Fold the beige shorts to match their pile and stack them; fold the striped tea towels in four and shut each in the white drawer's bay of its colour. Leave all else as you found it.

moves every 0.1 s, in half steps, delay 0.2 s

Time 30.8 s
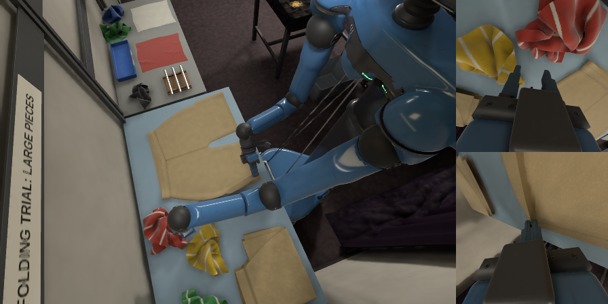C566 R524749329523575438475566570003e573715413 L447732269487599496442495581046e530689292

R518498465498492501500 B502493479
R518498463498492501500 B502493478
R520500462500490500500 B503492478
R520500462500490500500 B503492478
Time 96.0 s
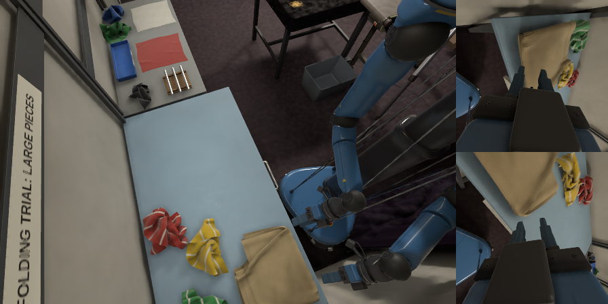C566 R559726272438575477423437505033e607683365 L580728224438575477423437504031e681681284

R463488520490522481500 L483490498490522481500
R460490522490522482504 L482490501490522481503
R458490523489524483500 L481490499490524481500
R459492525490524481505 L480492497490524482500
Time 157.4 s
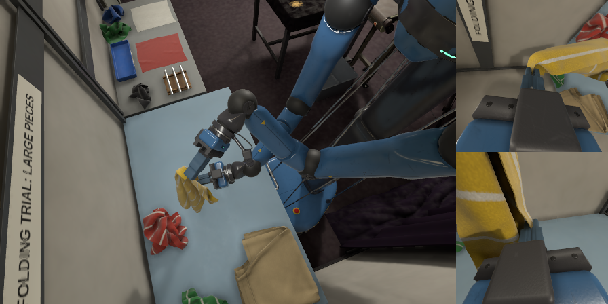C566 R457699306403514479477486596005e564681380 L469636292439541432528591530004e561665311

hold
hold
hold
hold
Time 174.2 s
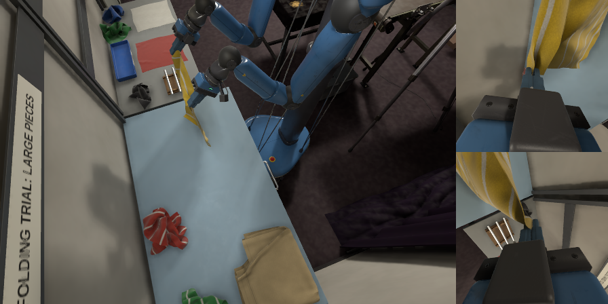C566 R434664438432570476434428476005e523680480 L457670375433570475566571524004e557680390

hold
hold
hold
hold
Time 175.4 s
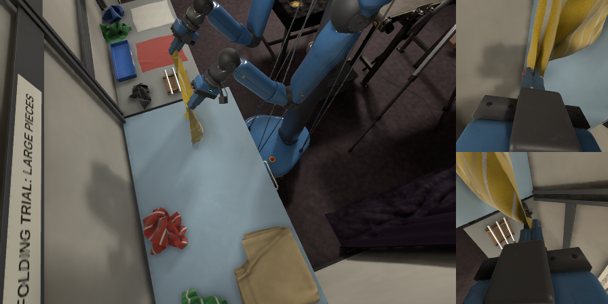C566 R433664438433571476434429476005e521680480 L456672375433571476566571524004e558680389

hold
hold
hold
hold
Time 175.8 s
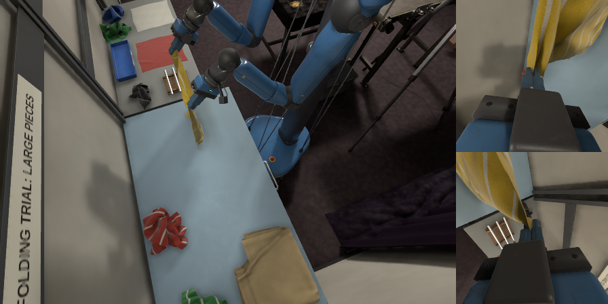C566 R433664438433571476434429476005e521680480 L456672375433571476566571524004e558680389

hold
hold
hold
hold
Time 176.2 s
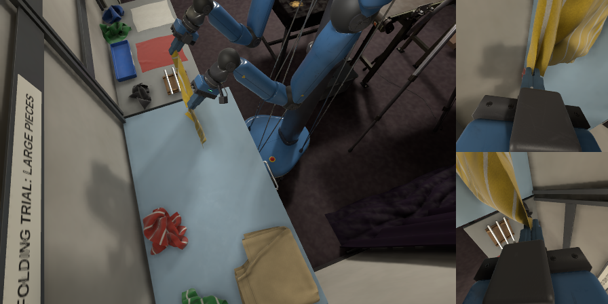C566 R433664438433571476434429476005e521680480 L456672375433571476566571524004e558680389

hold
hold
hold
hold
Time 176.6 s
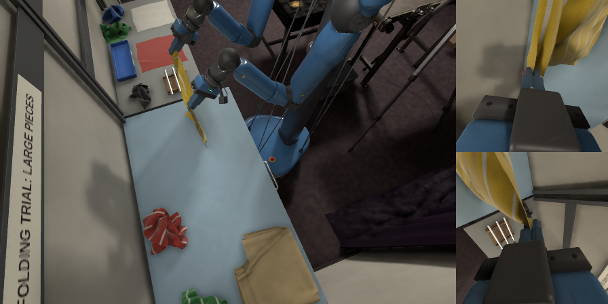C566 R433664438433571476434429476005e521680480 L456672375433571476566571524004e558680389

hold
hold
hold
hold
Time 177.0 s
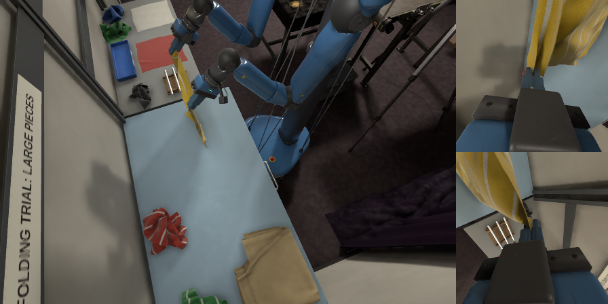C566 R433664438433571476434429476005e521680480 L456672375433571476566571524004e558680389

hold
hold
hold
hold
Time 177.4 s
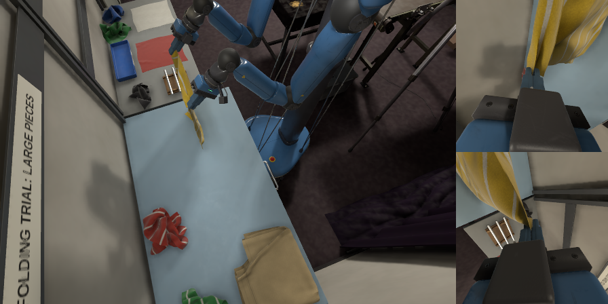C566 R433664438433571476434429476005e521680480 L456672375433571476566571524004e558680389

hold
hold
hold
hold
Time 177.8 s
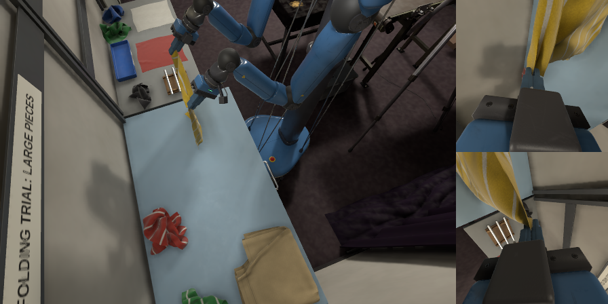C566 R433664438433571476434429476005e521680480 L456672375433571476566571524004e558680389

hold
hold
hold
hold
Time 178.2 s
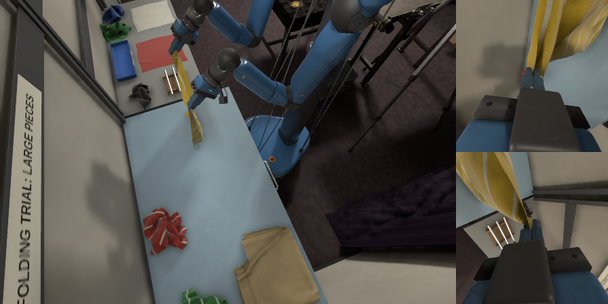C566 R433664438433571476434429476005e521680480 L456672375433571476566571524004e558680389

hold
hold
hold
hold
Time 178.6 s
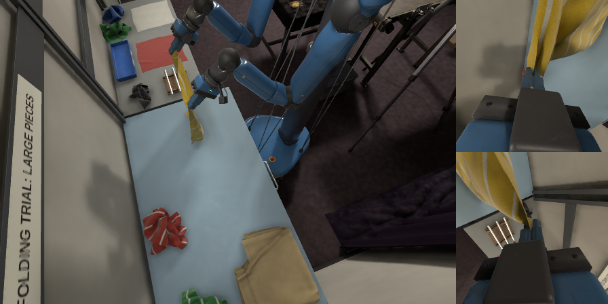C566 R433664438433571476434429476005e521680480 L456672375433571476566571524004e558680389

hold
hold
hold
hold
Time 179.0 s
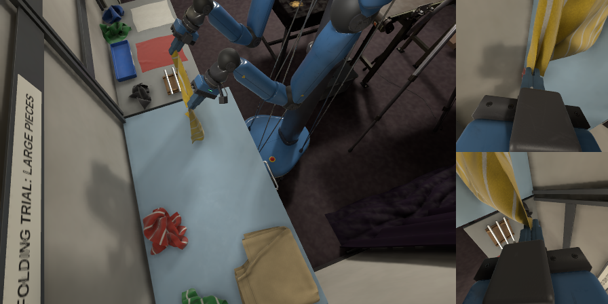C566 R433664438433571476434429476005e521680480 L456672375433571476566571524004e558680389

hold
hold
hold
hold
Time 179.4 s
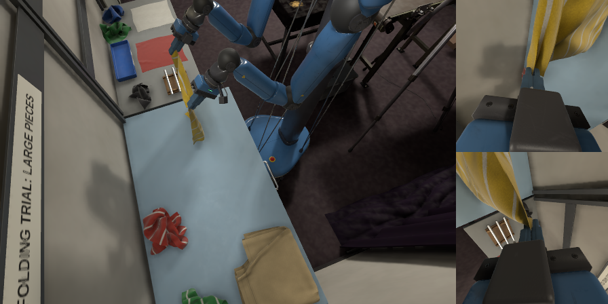C566 R433664438433571476434429476005e521680480 L456672375433571476566571524004e558680389

hold
hold
hold
hold
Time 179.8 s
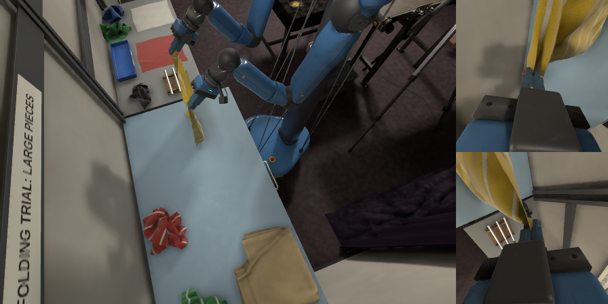C566 R433664438433571476434429476005e521680480 L456672375433571476566571524004e558680389

hold
hold
hold
hold
hold
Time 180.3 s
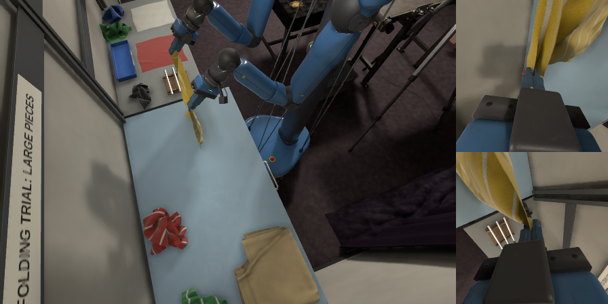C566 R433664438433571476434429476005e521680480 L456672375433571476566571524004e558680389

hold
hold
hold
hold
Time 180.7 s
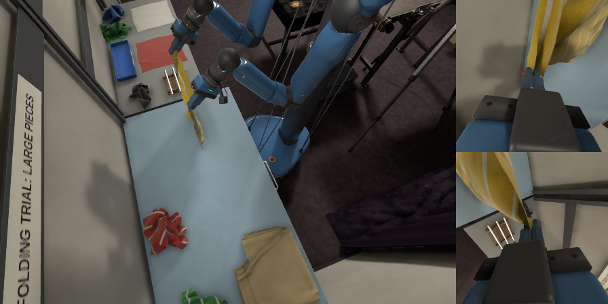C566 R433664438433571476434429476005e521680480 L456672375433571476566571524004e558680389

hold
hold
hold
hold
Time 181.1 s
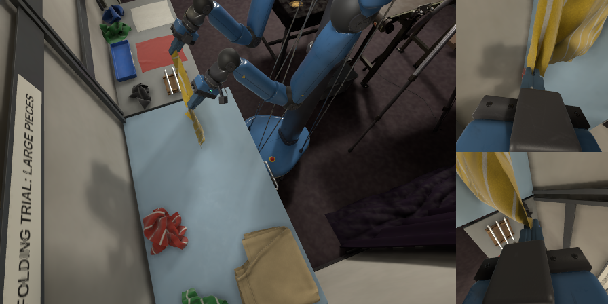C566 R433664438433571476434429476005e521680480 L456672375433571476566571524004e558680389

hold
hold
hold
hold
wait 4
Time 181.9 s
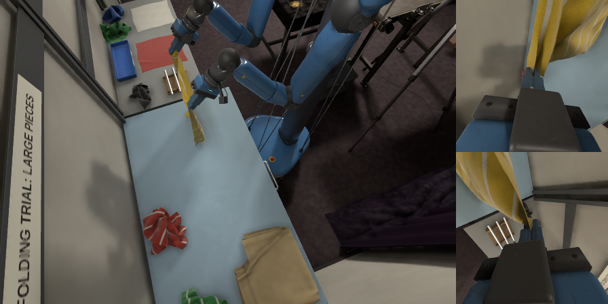C566 R433664438433571476434429476005e521680480 L456672375433571476566571524004e558680389

hold
hold
hold
hold
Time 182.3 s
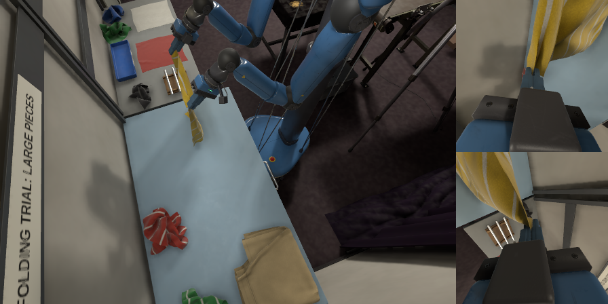C566 R433664438433571476434429476005e521680480 L456672375433571476566571524004e558680389

hold
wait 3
R501504502501500497500 L500504500501502497500
R501512502 L500510500
R503522501502500495500 L502518499502500495500
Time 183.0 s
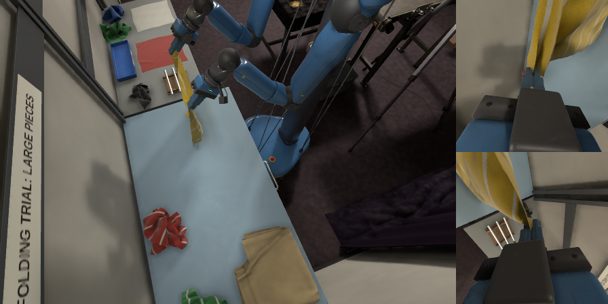C566 R433664438434571476433429476005e521680480 L456672375434571476566571524004e558680389

R504530503502500492500 L505528497502500492500
R506536503504500491500 L508534498503500489500
R511542503505500488500 L512538498505500488500
R520542507506500485500 L522540502505500488500
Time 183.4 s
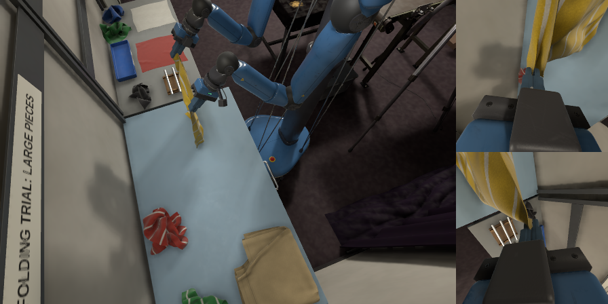C566 R434670439437574477431432475005e522680481 L457677374437574477570567525004e558680389

R528542510506498485500 L529542507504500486500
R539540513504498486500 L539542513504500486500
R545540516504500486500 L545540516504500486500
R551538518505502488500 L549538519504500486500
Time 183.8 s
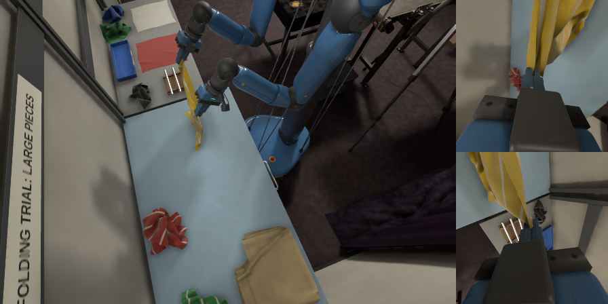C566 R438680440445581480424441472005e525681482 L462686375444581480576559527004e561681389

R551538518505500488500 L549536519504500486500
R547536515504500486500 L548536517504500486500
R545538516504500486500 L544538515505500488500
R544538515504500486500 L542538514505500488500
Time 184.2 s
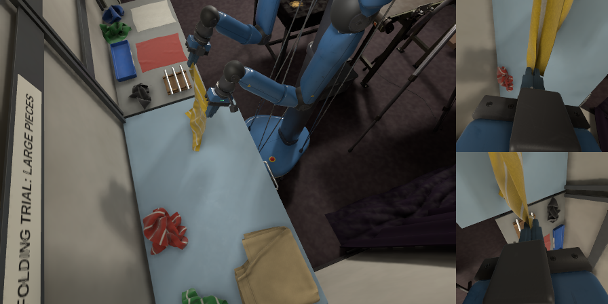C566 R449688444453586483419449470005e534682487 L473694379453586483581550529004e569682390

R544538515504500486500 L542536514504500486500
R545536516504500486500 L542534514506500485500
R545536516505500488500 L542536514506500485500
R545536516505500488500 L542534514504500486500
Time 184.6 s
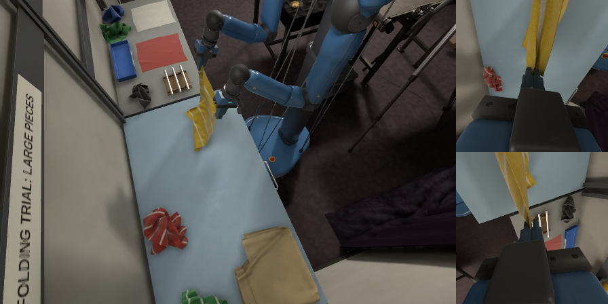C566 R459697448462591486414459469005e541683491 L482703383461591486586541531004e577683390

R547536515504500486500 L543534516504500486500
R547534515504500486500 L542532514504500486500
R547534515506500485500 L542532514504500486500
R548532517506500485500 L543530516507500487500
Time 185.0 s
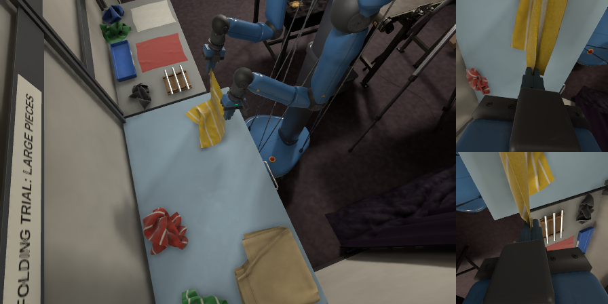C566 R470705452471595489411469467005e548682496 L491711386471595489589531532004e583682389

R548532517504500486500 L545530516507500487500
R548532517504500486500 L544528515504500486500
R547530515505500488500 L544526515504500486500
R545528516505500488500 L542526514505500488500
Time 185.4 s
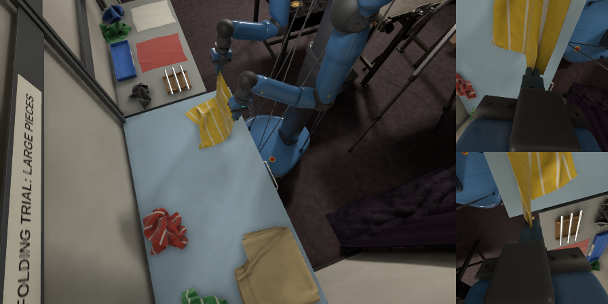C566 R480712456481598493408479467005e555681500 L501718390480598493592521533004e589682389

R543528516503500489500 L542524514505500488500
R540524515503500489500 L536520512503500489500
R536520512503500489500 L533518511501500490500
R530516509502500492500 L525516509502500492500
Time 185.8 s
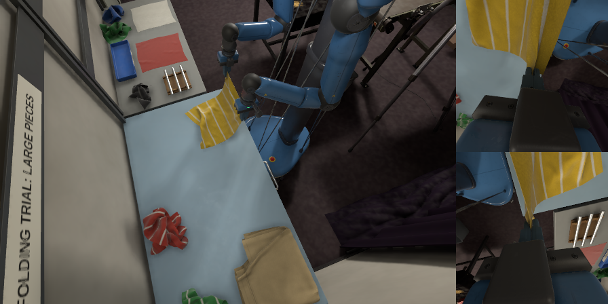C566 R490719459489599496407488466005e560679504 L510723393489599496593511534004e594681388

R523512508502500495500 L520512507503500494500
R517508507 L516508505
R511506503501500497500 L511504503501502497500
hold
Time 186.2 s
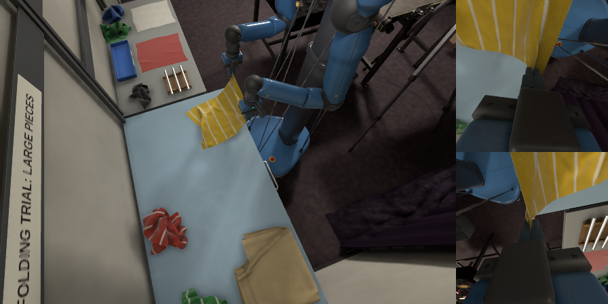C566 R496722461494600498406494466005e564678507 L516726395494600498594506534004e597680387

hold
hold
hold
hold
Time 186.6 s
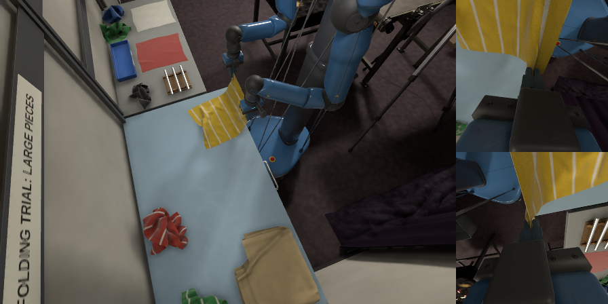C566 R497723462495600498406495466005e565678507 L517727395495600498594505533004e598680387

L498500501
hold
hold
hold
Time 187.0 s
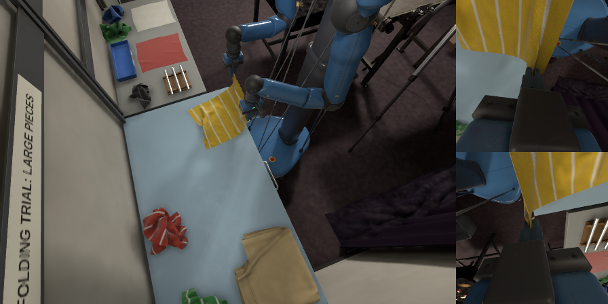C566 R497723462495600498406495466005e564678507 L516727395495600498594505533004e598680387

hold
hold
hold
hold
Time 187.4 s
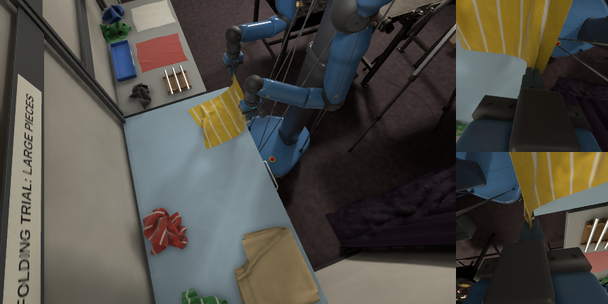C566 R497723462495600498406495466005e564678507 L516727395495600498594505533004e598680387

hold
hold
hold
hold
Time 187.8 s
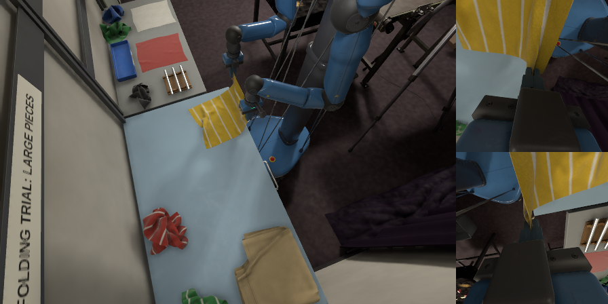C566 R497723462495600498406495466005e564678507 L516727395495600498594505533004e598680387

hold
hold
hold
hold
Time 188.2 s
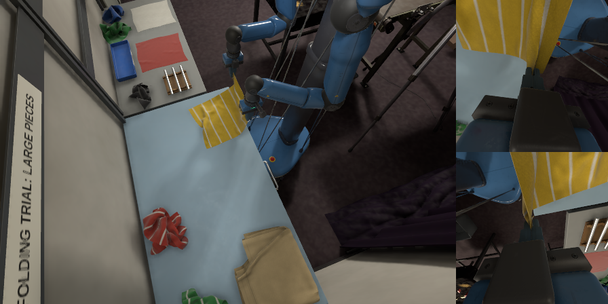C566 R497723462495600498406495466005e564678507 L516727395495600498594505533004e598680387

hold
hold
hold
hold
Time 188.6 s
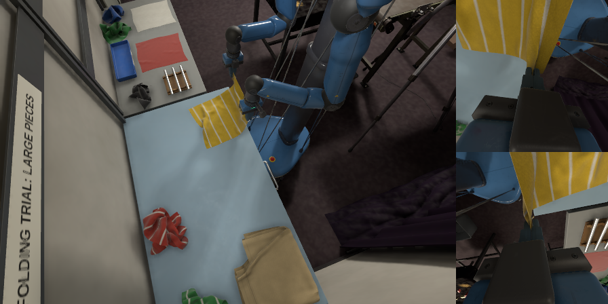C566 R497723462495600498406495466005e564678507 L516727395495600498594505533004e598680387

hold
hold
hold
hold
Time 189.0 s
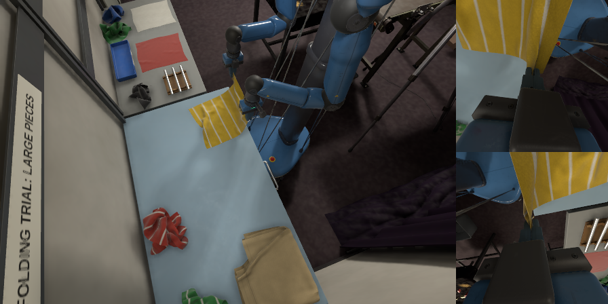C566 R497723462495600498406495466005e564678507 L516727395495600498594505533004e598680387

hold
hold
hold
hold
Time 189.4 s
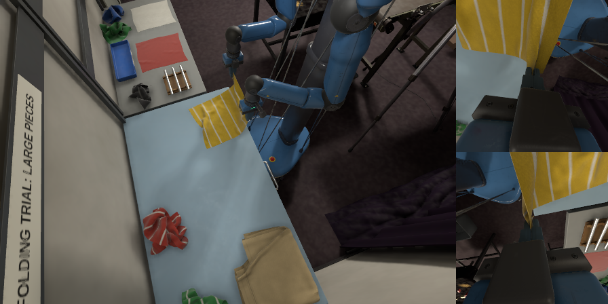C566 R497723462495600498406495466005e564678507 L516727395495600498594505533004e598680387

hold
hold
hold
hold
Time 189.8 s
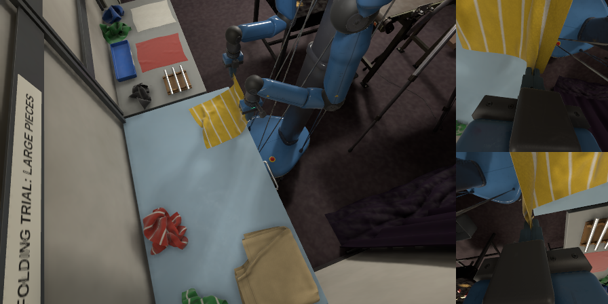C566 R497723462495600498406495466005e564678507 L516727395495600498594505533004e598680387

hold
hold
hold
hold
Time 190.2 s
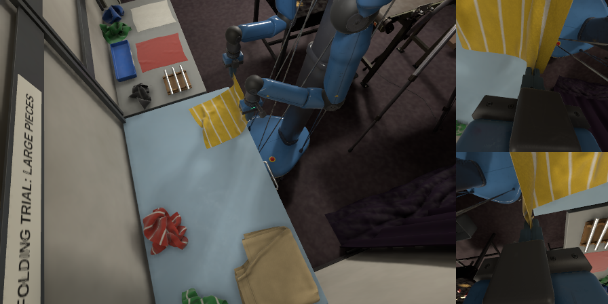C566 R497723462495600498406495466005e564678507 L516727395495600498594505533004e598680387

hold
hold
hold
hold
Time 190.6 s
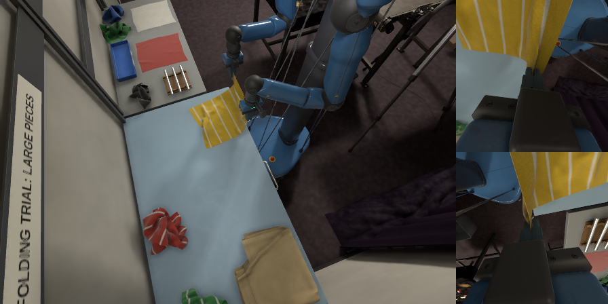C566 R497723462495600498406495466005e564678507 L516727395495600498594505533004e598680387

hold
hold
hold
hold
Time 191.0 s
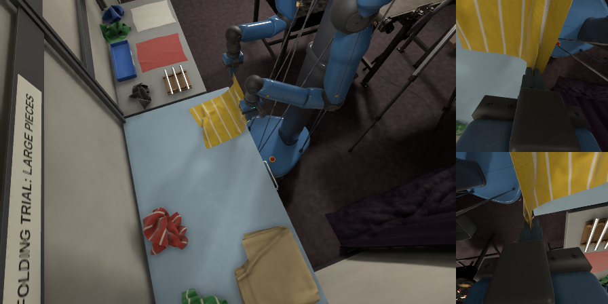C566 R497723462495600498406495466005e564678507 L516727395495600498594505533004e598680387

hold
hold
hold
hold
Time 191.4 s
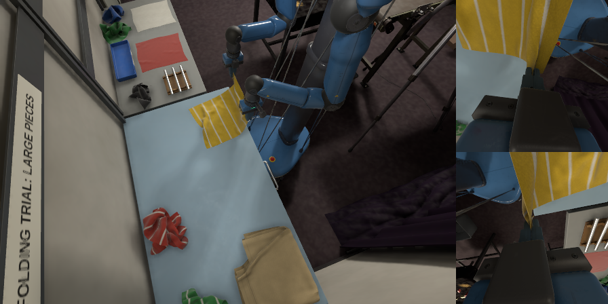C566 R497723462495600498406495466005e564678507 L516727395495600498594505533004e598680387

hold
hold
hold
hold
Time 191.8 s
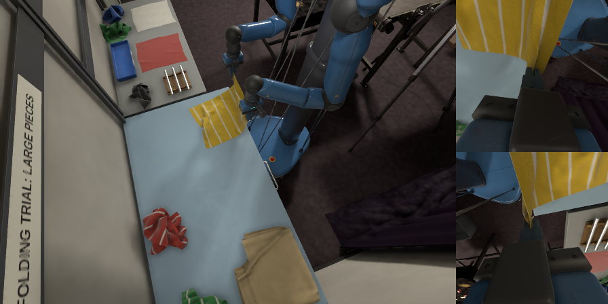C566 R497723462495600498406495466005e564678507 L516727395495600498594505533004e598680387

hold
hold
hold
hold
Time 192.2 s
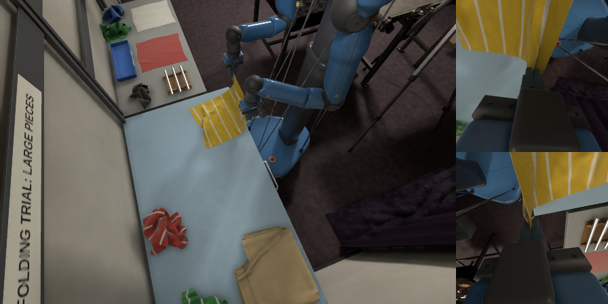C566 R497723462495600498406495466005e564678507 L516727395495600498594505533004e598680387

hold
hold
hold
hold
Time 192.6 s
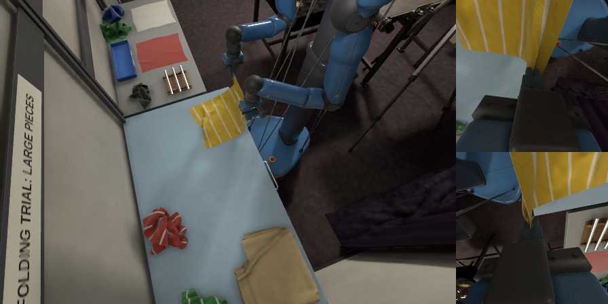C566 R497723462495600498406495466005e564678507 L516727395495600498594505533004e598680387

hold
hold
hold
hold
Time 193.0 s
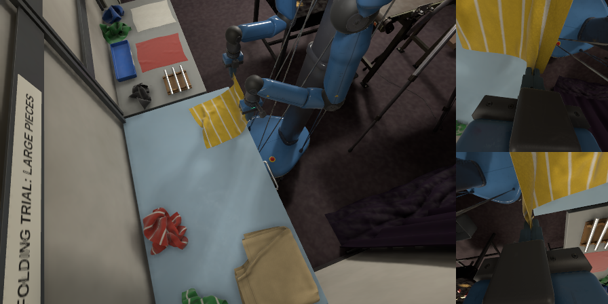C566 R497723462495600498406495466005e564678507 L516727395495600498594505533004e598680387

hold
hold
hold
hold
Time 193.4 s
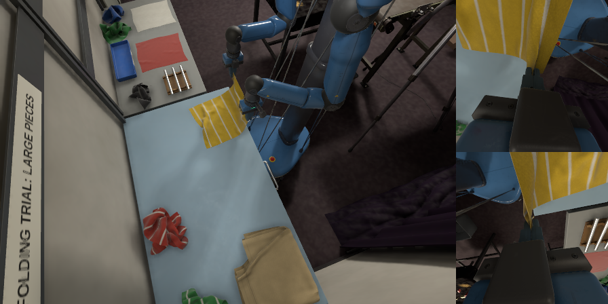C566 R497723462495600498406495466005e564678507 L516727395495600498594505533004e598680387

hold
hold
hold
hold
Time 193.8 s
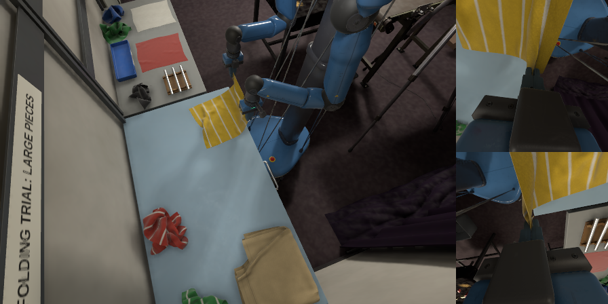C566 R497723462495600498406495466005e564678507 L516727395495600498594505533004e598680387

hold
hold
hold
hold
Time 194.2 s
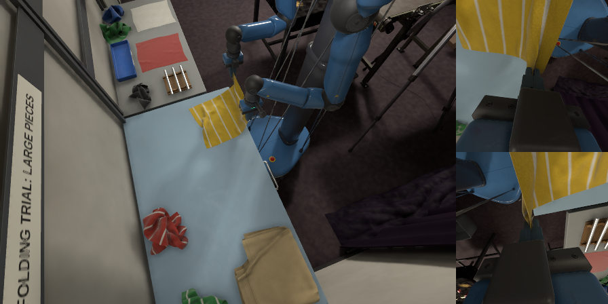C566 R497723462495600498406495466005e564678507 L516727395495600498594505533004e598680387

hold
hold
hold
hold
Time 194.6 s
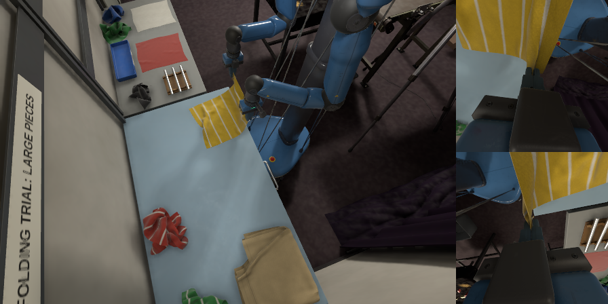C566 R497723462495600498406495466005e564678507 L516727395495600498594505533004e598680387

hold
hold
hold
R506498503501500497500 L505500502501498497500
